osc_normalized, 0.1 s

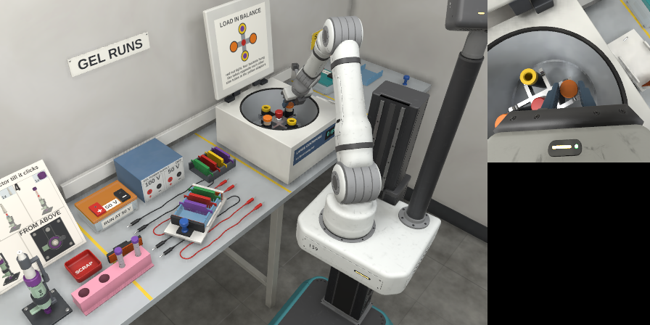R -362 -486 174, -28 -48 -83, -87 49 1, 36. Base. Camera 961 316 1117, -61 -48 -63, -62 78 0

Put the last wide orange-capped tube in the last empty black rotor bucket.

[0.000, 0.001, 0.003, 0.000, 0.000, 0.000, 0.17, 0.000, 0.000, 0.000]
